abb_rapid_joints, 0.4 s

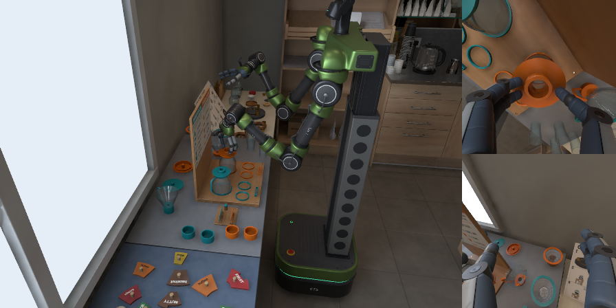R joints 23 22 127 82 -103 71, 597 -220 397, 85 40 -34, 42 -91 0, 126, tips 0 -75 146, 12 74 147, -12 74 147. L joints -9 13 118 22 -96 154, 529 110 147, -1 1 -100, 71 -70 -1, 52, tips 0 35 145, 12 -34 147, -12 -34 146. Torso joints 573. Base. Camera 248 1663 1075, 14 -84 -52, -99 -16 -1
T_ROB_R: MoveAbsJ [23.1,21.9,127.1,81.9,-102.8,71.1], vmax, fine, tool0;
T_ROB_R: g_MoveTo 126.1;
T_ROB_R: Set_thumb [0.0,-74.9,145.6];
T_ROB_R: Set_index [11.5,73.7,146.7];
T_ROB_R: Set_middle [-11.5,73.7,146.7];
T_ROB_L: MoveAbsJ [-8.8,12.6,118.2,22.0,-96.4,153.6], vmax, fine, tool0;
T_ROB_L: g_MoveTo 51.9;
T_ROB_L: Set_thumb [0.0,34.8,145.0];
T_ROB_L: Set_index [11.5,-34.3,146.6];
T_ROB_L: Set_middle [-11.5,-34.0,146.3];
Set_torso [572.6];
Set_base [0.0,0.0,0.0];

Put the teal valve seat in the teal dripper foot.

T_ROB_R: Set_thumb [0.0,-74.8,145.6];
T_ROB_L: MoveAbsJ [-9.1,14.5,119.5,22.9,-99.8,154.0], vmax, fine, tool0;
T_ROB_L: g_MoveTo 56.9;
T_ROB_L: Set_thumb [0.0,36.9,145.0];
T_ROB_L: Set_index [11.5,-36.7,146.6];
T_ROB_L: Set_middle [-11.5,-36.4,146.3];
Set_base [0.1,0.0,0.0];
